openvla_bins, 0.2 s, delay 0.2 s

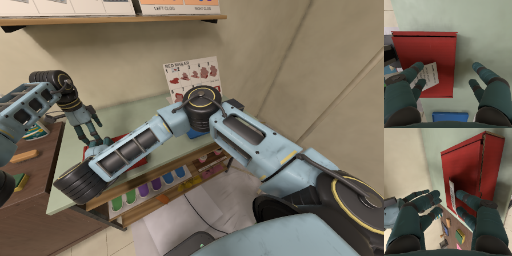R -310 82 470, -38 -13 92, 17 96 21, 27, tips 19 -22 131, 19 22 131, -19 24 132, -19 -22 131. L -404 22 532, 2 70 71, -46 -62 63, 88, tips 19 52 131, 19 -52 131, -19 -53 131, -19 51 131. Base. Head -29 45. Camera 545, 2 -72 -70

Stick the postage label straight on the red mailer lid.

127 128 128 128 127 128 62 128 128 128 128 128 128 128 128 128 128 128 128 128 128 128 128 128 128 169 128 125 128 128 130 128 128 130 128 128 126 128 128 128 128 128 128
